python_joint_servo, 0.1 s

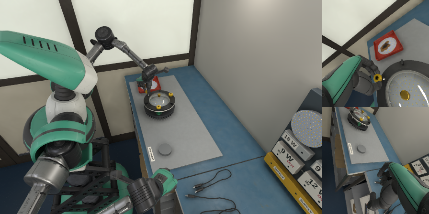R joints 100 116 -75 126 120 -69 -36, 362 -381 955, 1 0 -100, 71 70 1, 30, tips 16 16 107, 16 78 107, 6 43 74, -10 40 66, -21 39 60. L joints 141 40 -125 113 100 -107 159, 453 235 925, 0 1 -100, 15 -99 -1, 18, tips 15 -29 124, 24 -62 125, 6 -63 125, -10 -43 56, -22 -41 51. Torso joints 167. Base. Camera 296 -664 1605, 19 72 -67, 96 -27 -1
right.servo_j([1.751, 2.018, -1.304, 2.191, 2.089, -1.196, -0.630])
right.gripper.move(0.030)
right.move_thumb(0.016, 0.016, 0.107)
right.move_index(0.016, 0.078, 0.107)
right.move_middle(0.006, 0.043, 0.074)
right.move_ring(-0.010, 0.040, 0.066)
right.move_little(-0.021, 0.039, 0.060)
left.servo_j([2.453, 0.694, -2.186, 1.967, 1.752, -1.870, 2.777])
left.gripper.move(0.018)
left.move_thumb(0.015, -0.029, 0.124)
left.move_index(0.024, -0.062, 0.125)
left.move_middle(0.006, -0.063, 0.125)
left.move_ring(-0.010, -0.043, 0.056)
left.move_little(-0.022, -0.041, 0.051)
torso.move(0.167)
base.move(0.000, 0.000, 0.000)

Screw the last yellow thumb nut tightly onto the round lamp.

right.move_thumb(0.016, 0.015, 0.108)
right.move_index(0.016, 0.079, 0.108)
left.servo_j([2.441, 0.689, -2.190, 1.954, 1.741, -1.862, 2.770])
left.gripper.move(0.003)
left.move_thumb(0.016, -0.043, 0.121)
left.move_index(0.023, -0.055, 0.123)
left.move_middle(0.006, -0.055, 0.122)
left.move_ring(-0.010, -0.042, 0.056)
left.move_little(-0.021, -0.041, 0.051)
